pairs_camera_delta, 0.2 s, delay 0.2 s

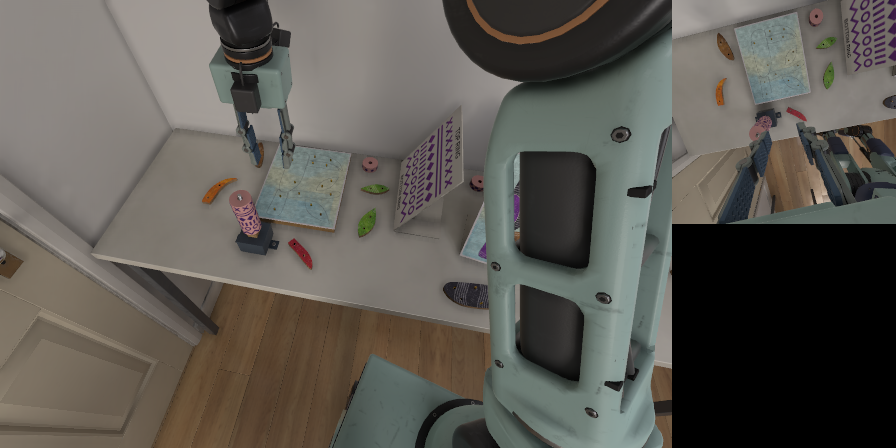R -117 -125 591, -1 54 84, 99 12 -6, 46. Base. Camera 721, 0 -55 -84

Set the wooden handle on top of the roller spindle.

position x=+95 y=-30 z=-19 rotation rx=-0.2 ry=+0.3 rz=-0.1 | base forward=+0 left=+0 turn_left=+0.0
